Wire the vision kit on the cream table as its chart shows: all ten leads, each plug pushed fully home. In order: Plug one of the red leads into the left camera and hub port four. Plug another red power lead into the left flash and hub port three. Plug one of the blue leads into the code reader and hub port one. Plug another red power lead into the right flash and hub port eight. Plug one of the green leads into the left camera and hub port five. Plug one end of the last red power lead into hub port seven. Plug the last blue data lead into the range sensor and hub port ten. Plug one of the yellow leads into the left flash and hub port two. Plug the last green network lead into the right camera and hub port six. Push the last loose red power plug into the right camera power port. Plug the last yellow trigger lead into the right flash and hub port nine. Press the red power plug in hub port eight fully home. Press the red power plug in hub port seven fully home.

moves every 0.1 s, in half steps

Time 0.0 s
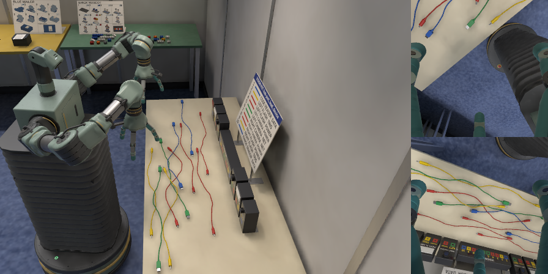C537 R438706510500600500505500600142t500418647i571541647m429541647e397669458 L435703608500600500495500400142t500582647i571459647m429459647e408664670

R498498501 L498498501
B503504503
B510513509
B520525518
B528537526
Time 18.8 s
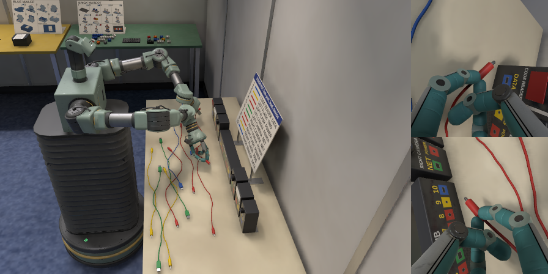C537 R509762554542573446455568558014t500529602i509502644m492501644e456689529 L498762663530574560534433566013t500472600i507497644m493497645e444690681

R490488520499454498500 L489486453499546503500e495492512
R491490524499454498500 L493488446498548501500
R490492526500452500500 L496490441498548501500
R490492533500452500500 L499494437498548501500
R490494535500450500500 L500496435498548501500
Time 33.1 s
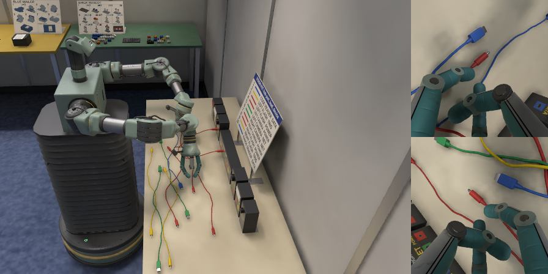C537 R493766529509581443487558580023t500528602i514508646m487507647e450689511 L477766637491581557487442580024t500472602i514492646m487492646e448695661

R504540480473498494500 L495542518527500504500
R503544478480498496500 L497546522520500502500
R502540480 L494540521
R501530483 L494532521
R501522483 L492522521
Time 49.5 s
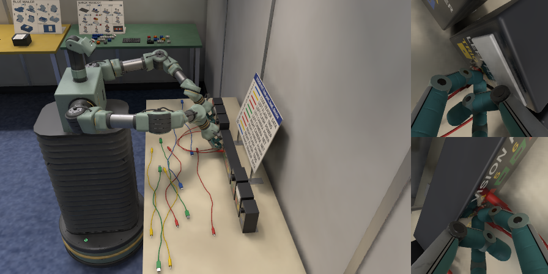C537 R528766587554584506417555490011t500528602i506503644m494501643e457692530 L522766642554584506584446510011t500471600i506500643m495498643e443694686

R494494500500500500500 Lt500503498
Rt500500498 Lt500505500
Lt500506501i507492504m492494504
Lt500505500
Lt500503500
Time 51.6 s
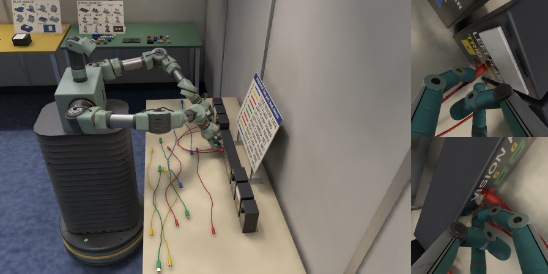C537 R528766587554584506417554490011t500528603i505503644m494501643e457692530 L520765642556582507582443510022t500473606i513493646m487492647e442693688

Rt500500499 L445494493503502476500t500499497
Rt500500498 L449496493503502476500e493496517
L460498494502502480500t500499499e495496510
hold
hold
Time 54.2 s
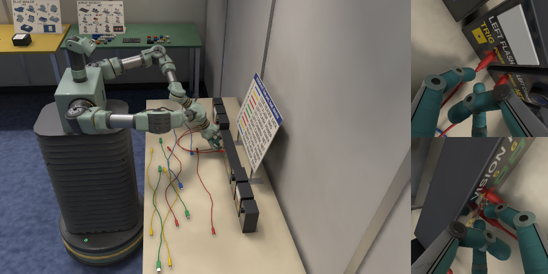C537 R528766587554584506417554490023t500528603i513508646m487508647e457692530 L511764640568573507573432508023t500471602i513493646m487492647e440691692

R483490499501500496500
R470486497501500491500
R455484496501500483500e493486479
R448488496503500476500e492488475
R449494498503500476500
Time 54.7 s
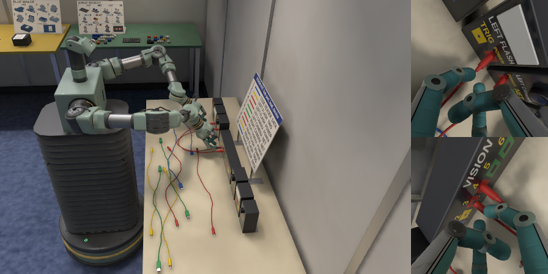C537 R522764587562579506422562491023t500528603i513508646m487508647e456689526 L511764640568573507573432507023t500471603i513493646m487492647e440691692

R456496500503500478500
R471496501
R482496502501500491500
hold
hold
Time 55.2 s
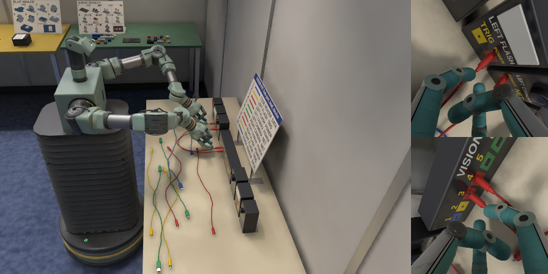C537 R517764587568573507428568492023t500528602i513508646m487508647e455689523 L511764640568573507573432508023t500471602i513493646m487492647e440691692

hold
hold
R506512498
R514524498
R520532498
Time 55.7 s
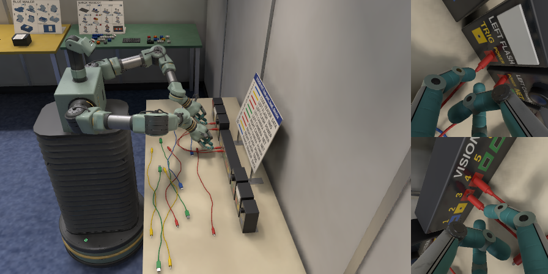C537 R519766586568573507427568492023t500528603i513508646m487508647e455690523 L511764640568573507573432507023t500471602i513493646m487492647e440691692

R521526500
R515516501
hold
hold
hold
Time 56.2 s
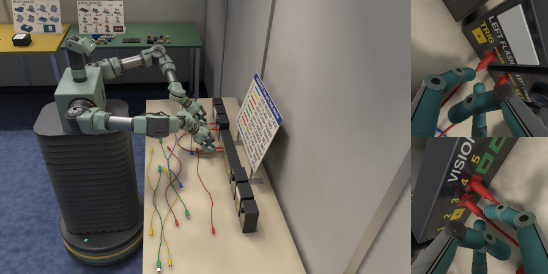C537 R521769586568573507427568492023t500528602i513508646m487508647e456694524 L511764640568573507573432507023t500471602i513493646m487492647e440691692

hold
hold
Ri485491492m515491492
hold
hold
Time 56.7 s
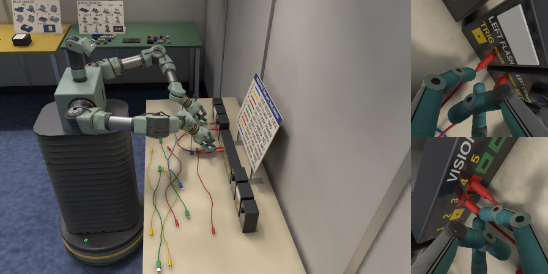C537 R521769586568573507427568492014t500528602i508504644m493503644e456694524 L511764640568573507573432508023t500471602i513493646m487492647e440691692

Ri485492490m516492489
R500496500500500500500i484493489m517493488
Rt500500499
Rt500500498
Rm517495489
Ri483495490
hold
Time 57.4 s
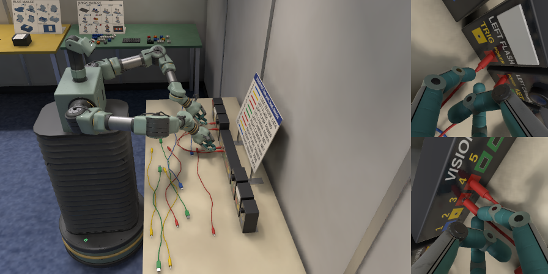C537 R521769586567574507427568492013t500528601i508501643m493501643e456694524 L511764640568573507573432508023t500471602i513493646m487492647e440691692

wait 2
R501490502
R501486502502500499500
R501484502
R503488501
R504490501
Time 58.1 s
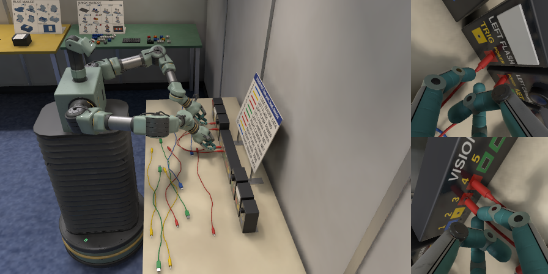C537 R521768587567574508427568492013t500528601i508501643m493501643e456693524 L511764640568573507573432507023t500471602i513493646m487492647e440691692

R509490501
R513490502
R518490503
R521490501
R526490502
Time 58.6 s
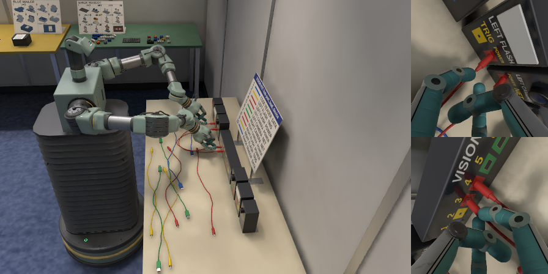C537 R521767587567574508426567492013t500528601i508503644m493503644e456693524 L511764640568573507573432507023t500471602i513493646m487492647e440691692

R528490502t500500502
R532490502i486493491
R530490503m514493491e505502515
R532488500t500500499e505500515
R530488501t500500498
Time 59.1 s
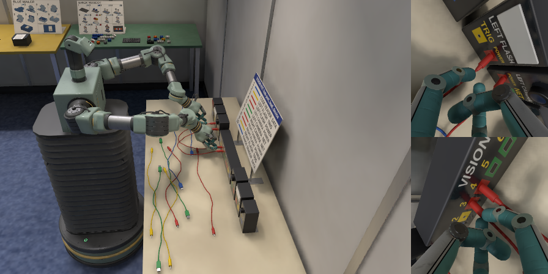C537 R524767587566575508426566492018t500528602i508509645m493509645e456693526 L511764640568573507573432507023t500471602i513493646m487492647e440691692

hold
hold
hold
hold
hold
R515498500
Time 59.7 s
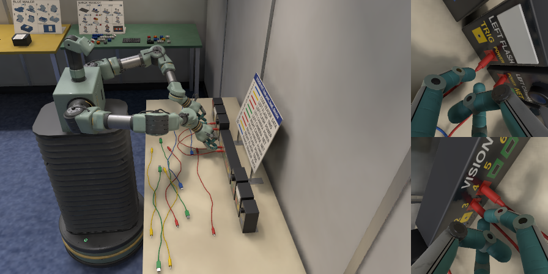C537 R524766587565575508425566492021t500528600i508511645m493511645e456692526 L511764640568573507573432507023t500471602i513493646m487492647e440691692

R506500498
R497504499
R493506498
R495502497
R497500499
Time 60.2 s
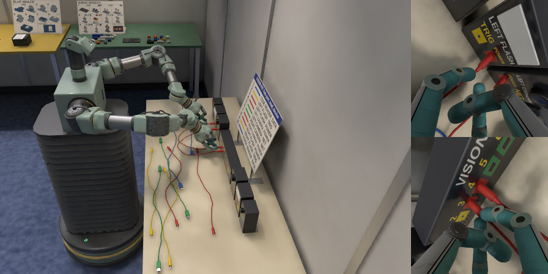C537 R523768587567574508426567492015t500528600i508505644m493505644e456693525 L511765641568573507573432508023t500471602i513493646m487492647e440691692

Ri486492491
Rt500500501i487493492
Ri487493492m513493491
Rt500500502i488493492
Ri508505499m492505499
hold
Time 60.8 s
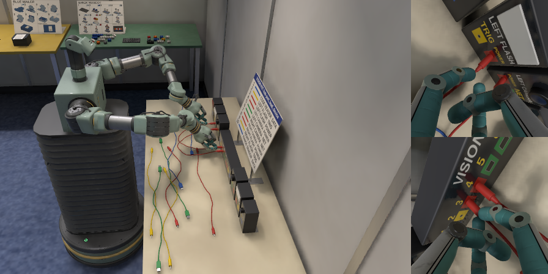C537 R523768587567574508427567492014t500528602i508503643m492503643e456693525 L511764640568573507573432507023t500471602i513493646m487492647e440691692

Ri508506499m492506499
Rt500500499i507505502m493505502
Rt500500498i501501503m499502503
Ri499500503m501500503
Rm503499502
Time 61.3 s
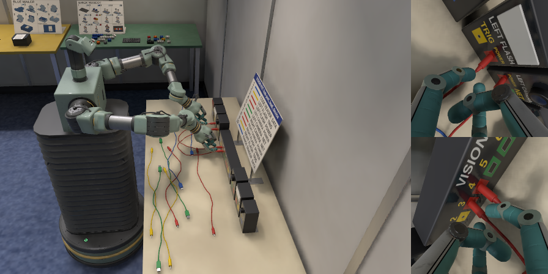C537 R523767587567573508427568492027t500528601i516508645m484509645e456693525 L511764641568573507573432508023t500471602i513493646m487492647e440691692

Ri498499501
Rt500500501i498500501m501499501
R498496501t500500502
hold
hold
hold
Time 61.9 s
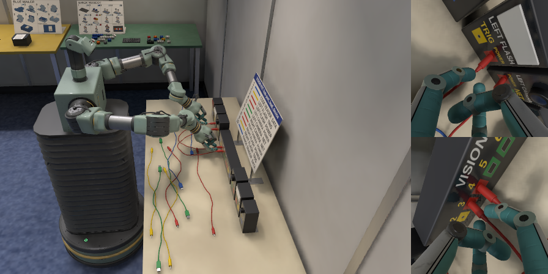C537 R523767587567573508427568492024t500528602i514508647m486508647e456693525 L511764640568573507573432508023t500471602i513493646m487492647e440691692

hold
R487480500 L487478498
R476462497 L477460499500498500500
R460440494500510500500 L463440503500490500500
R449432491500520500500 L453436511500482500500
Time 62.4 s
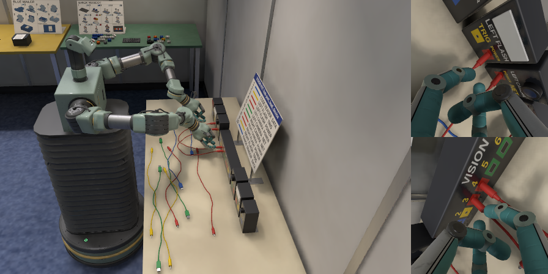C537 R520762586568573506427568494024t500528603i513508647m486508647e455690523 L508759641568573509573432509023t500471602i513493646m487492647e439687693

R446440488500532500500e493442523 L452444522500470500500
R451454486499540498500e496450535 L454460534500460500500
R459468484499546498500 L461474542500452500500
R463476484500548500500 L465484547500448500500
R467482481500548500500 L467488548500448500500
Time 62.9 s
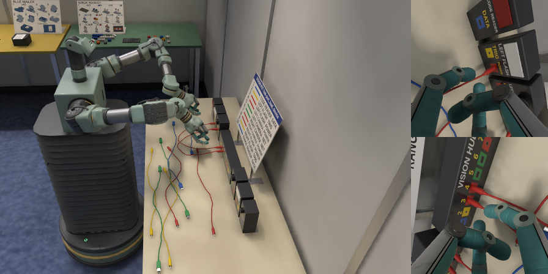C537 R511754583567573488428568514024t500528603i513508647m486508647e454680529 L500752648563573527567432529023t500471602i513493646m487492647e438680691

R465484478498548501500 L466490551500448500500
R467488477498550501500 L467492553500448500500
R467488477500550500500 L467494555498446501500
R470492478501552502500 L468496552498446501500
R470496480503550501500 L470498550499448503500e503496489
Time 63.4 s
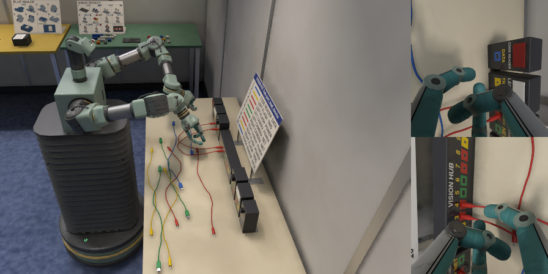C537 R506753578560573469436568535024t500528603i513508647m486508647e455676536 L494751658551574545554432550023t500471602i513493646m487492647e438677690

R473498481503550503500 L471502547499448503500e503498491
R474502483503550503500 L470504545497448503500
R474504485503550503500 L470508545494448502500
R475508487505550503500 L470510543494448502500
R477510488506550504500 L470514543492448502500
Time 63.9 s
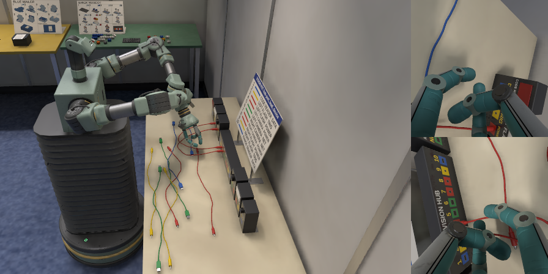C537 R500753574545575452450566556024t500528603i513508647m486508647e456677542 L488753668531576557535435567023t500471602i513493646m487492647e438677689

R480510490508548504500 L472514543492448502500
R480514492508548504500 L472516538492450502500
R480516496508548504500 L474516536492450502500
R480516498508550504500 L472516532492450502500
R479516500508550506500 L473516528490450503500
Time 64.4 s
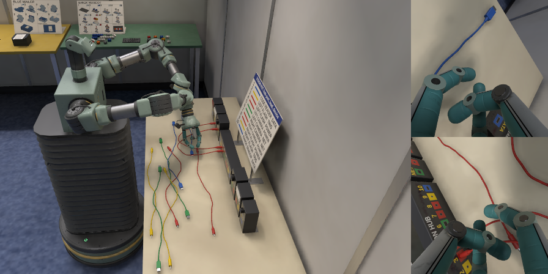C537 R496757573523579444472561574024t500528603i513508647m486508647e457681546 L482757676507579560507439579023t500471602i513493646m487492647e438681692

R479516500508548506500 L473516528490450503500
R481514500508542504500 L475514527492454502500
R487510498505530503500 L483510520494468502500
hold
L495500504
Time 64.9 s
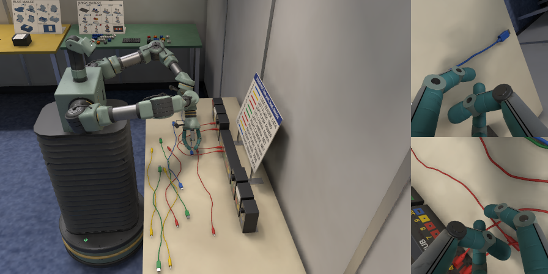C537 R493760573508582443489557581024t500528603i513508647m486508647e458685547 L478760680492582556489443581023t500471602i513493646m487492647e438685695

hold
hold
hold
hold
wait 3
B500504500
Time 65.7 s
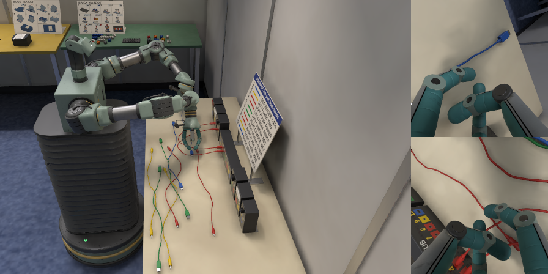C537 R493760573508582443489557581024t500528603i513508647m486508647e458686547 L478760680492582556489443581023t500471602i513493646m487492647e438685695

R499498498 B500516500
B500532500
B500545500
B500549500
L496500508 B500544500
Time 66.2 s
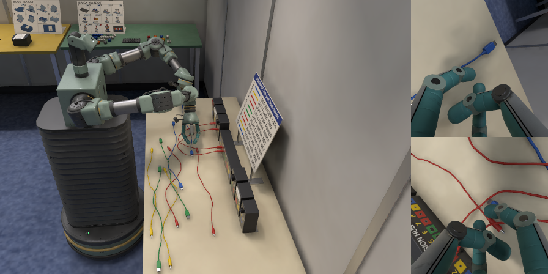C537 R491760589508582443489558581024t500528603i513508647m486508647e457686564 L476760696492582556489443582023t500471602i513493646m487492647e436685711

B500529500
R499500484 L499492484502500499500
hold
hold
hold
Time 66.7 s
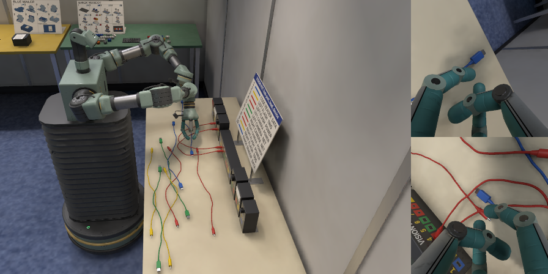C537 R491760593508582444489557581024t500528603i513508647m486508647e456686569 L476759701492582557489443581023t500471602i513493646m487492647e436685717

L496502514
hold
hold
hold
hold
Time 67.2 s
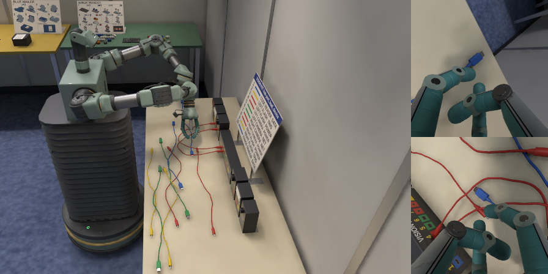C537 R490760596508582443489558581024t500528603i513508647m486508647e456686570 L475760703492582556489443582023t500471602i513493646m487492647e435685718

hold
hold
hold
hold
L497514503506500500500
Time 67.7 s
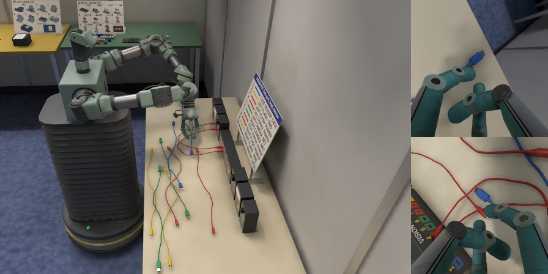C537 R491760595508582443489557581024t500528603i513508647m486508647e456686570 L475760703492582556489443581023t500471602i513493646m487492647e435685718

L497530505513500502500
L497550509521500501500
L497560511524500503500
L496560514520500502500
L495554516
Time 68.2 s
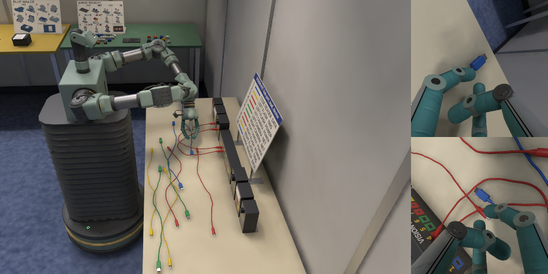C537 R491760595508582443489557581024t500528603i513508647m486508647e456686570 L475769705491575566490434574023t500471602i513493646m487492647e439691713

L495542518506500500500
L493532519
L495522518
L495516516
L496512514
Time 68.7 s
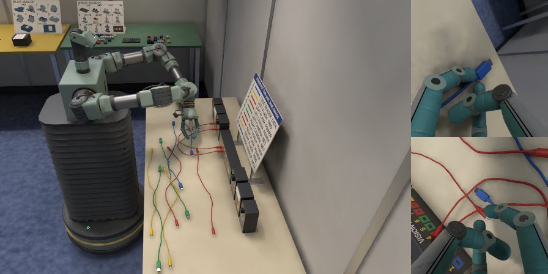C537 R490760595508582443489557581024t500528603i513508647m486508647e456686570 L475776708490573568490432572023t500471602i513493646m487492647e439696713

L497508509
hold
Li501498501m499498501
L497502503i502497502m498496501
Li503495502m497495502
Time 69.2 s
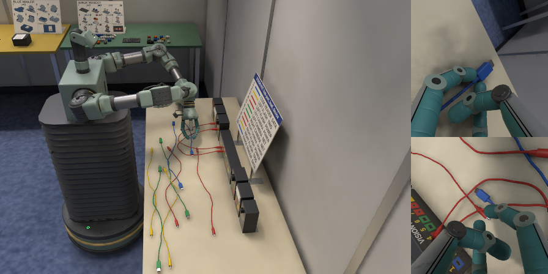C537 R490760595508582443489557581024t500528603i513508647m486508647e456686570 L475776709491573568490432572021t500471603i512494646m487494646e439697714

Li504493503m496493502
L497502503i505492503m495492503
Li484507492m516507492
Lm517507492
hold
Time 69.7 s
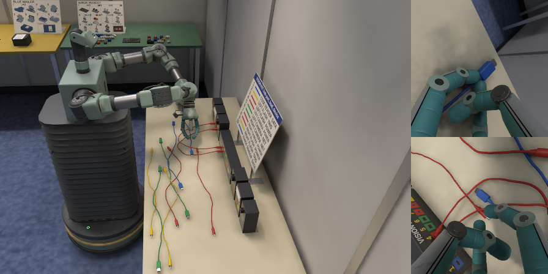C537 R491760595508582443489557581024t500528603i513508647m486508647e456686570 L474777710490573568490432572015t500472603i509497644m491497644e439697714

Lt500500499i487503494m513503494
Li487501494m512500494
Li487500494
hold
hold
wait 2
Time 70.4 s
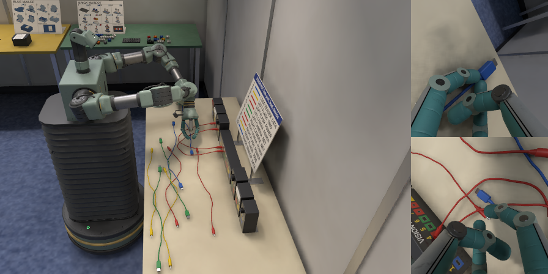C537 R491760595508582443489557581024t500528603i513508647m486508647e456686570 L474777710490573568490432572015t500471601i508497645m491497645e439697714

R494494514 L494480514
R491492530 L491466530
R487502552 L487460552
R484514568 L484466566
R483528573 L485476570
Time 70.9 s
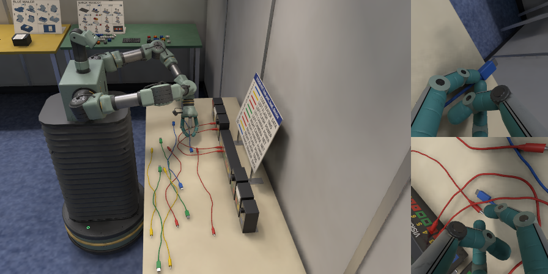C537 R490760600508582443489557581024t500528603i513508647m486508647e456686575 L473773715491573568490432572015t500471602i508497645m492497645e436693720

R484530568 L485484566
R486526555 L488488554
R488522542 L489490544
R492512526
L495494512
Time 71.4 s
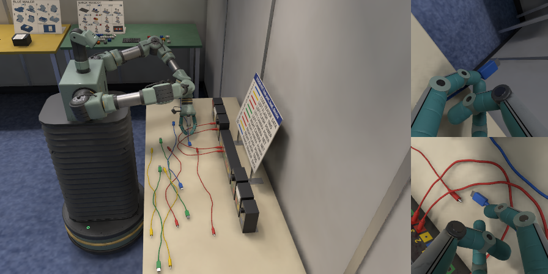C537 R487765612508582443489558581024t500528603i513508647m486508647e456691586 L471770727491573567490432572013t500471601i506497644m493496644e431691728

hold
hold
hold
hold
hold
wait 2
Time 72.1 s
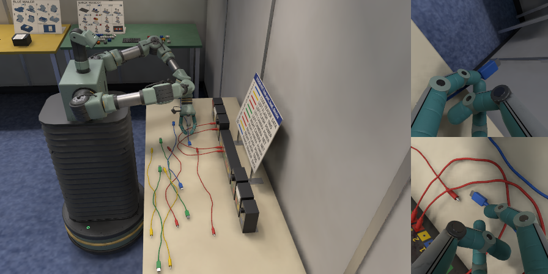C537 R487766613508582443489557581024t500528603i513508647m486508647e456692586 L471770728490573568490432572013t500471601i506497644m493496644e431691728

L499496496
hold
hold
hold
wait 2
R497512497487494500500
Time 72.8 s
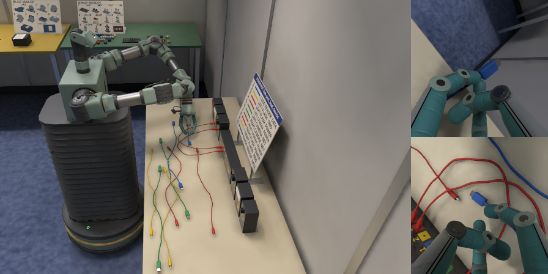C537 R487766613508582443489558581024t500528603i513508647m486508647e456692586 L471770728490573568490432572013t500471602i506497644m493496644e431691728

R498526494478488497500
R499542490473486496500 L497496499
R501546485480490496500
R500542481489494497500
R500534479
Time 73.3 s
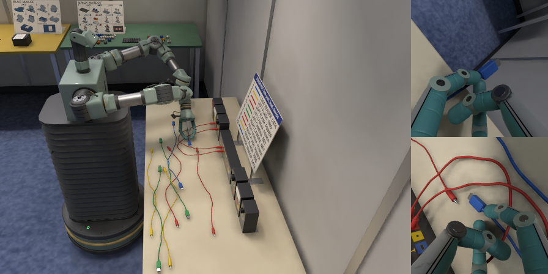C537 R487774611513573433485568572024t500528603i513508647m486508647e455696593 L471770728490573567490432572013t500471601i506497644m493496644e431691728

R501522479
R501516479
R501510483
R500508487
R499506492
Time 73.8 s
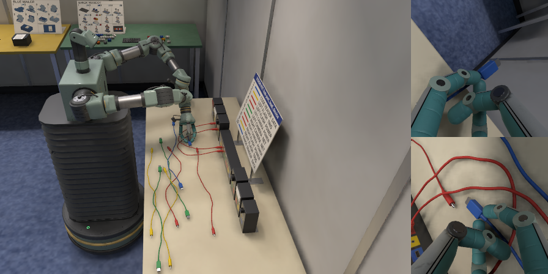C537 R488776608514573433485568572022t500528603i512506646m487506646e456699591 L471770728491573568490432572013t500471602i506497644m493496644e431691728

Ri502502501m500503501
Ri503504502m500505502
Ri503506503m499507503
Ri504508504m499509503
Rt500500499i504510504m498511503
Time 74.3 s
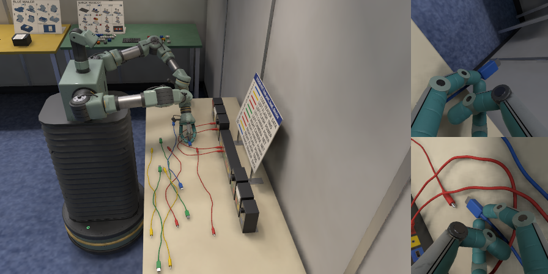C537 R488776608514573433485568572022t500528603i513506646m488506646e456699590 L471770728491573568490432572013t500471601i506497644m493496644e431691728

Ri483494492m517495491
Ri482494491m519493490
Rt500500501i484494492m516493491
Ri488499495m512498494
Ri488501495
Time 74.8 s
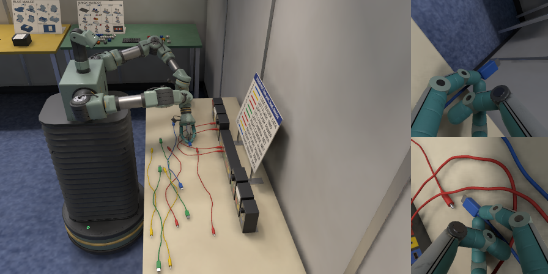C537 R488777608514573433485568572015t500528603i509503645m492503644e456699590 L471770727490573568490432572013t500471602i506497644m493496644e431691728

hold
Rt500500498
hold
Ri489501495m511499495
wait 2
R497480499 L498480494
R499464498500496500500 L499462490500504500500
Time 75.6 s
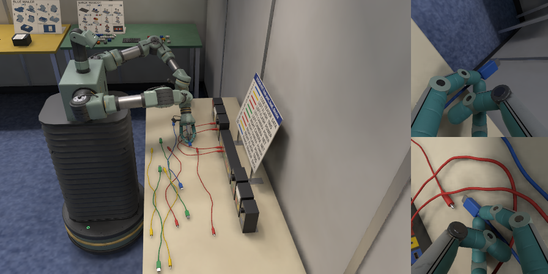C537 R488777608514573433485568572015t500528601i509504645m492504645e456699590 L471770728490573567490432572013t500472602i506497644m493496644e431690728

R506450492500484500500 L509454476498516501500
R511452482501470502500 L517460461499530503500
R519460473503460501500 L524476450497542503500
R521472468503456501500 L528490445497548505500
R522480465503454501500t500500499 L531500446495550504500
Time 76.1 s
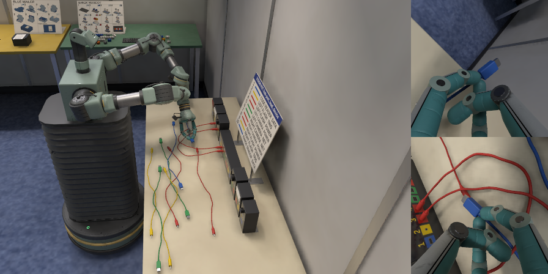C537 R491769605525574437472568568015t500528601i509505645m492504645e456691584 L475764721502574567505433574013t500471601i506497644m493496644e431685726

R522486465501452502500i489498495 L533504445495552504500
R521488468501450504500i489497495 L530506444495550504500
R520490470501450504500t500500501m510498495 L528504443495550504500
R519490475503450501500i490498495 L527504441495550504500
R517492480503452501500t500500502 L527502439495548504500
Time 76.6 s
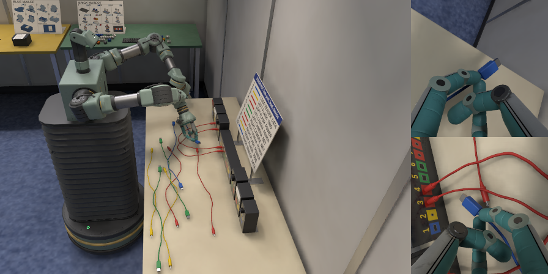C537 R496767600543575450449566555013t500528601i506504645m493504645e456686571 L482765710522577560532436570013t500472602i506497644m493496644e432685724

R516492484503454501500 L525502433495550504500
R513494487503456501500 L525500429497550503500
R511494490503456501500 L524498423495552504500
R510496493503454501500 L523498421495550504500
R511496496503454501500 L522496419495550504500
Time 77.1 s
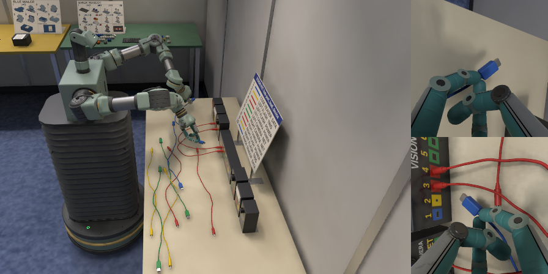C537 R500766598555576466434565538013t500528602i506504645m493504645e454684559 L488766696538579548555439557013t500471601i506497644m493496644e434685721

R510496499501452502500 L522496419495552504500
R510496499501454502500 L524496417495552504500
R511496501503456501500 L524496419495552504500
R513496500503458501500 L525496422495550504500
R516496503503456501500 L528494430495548504500
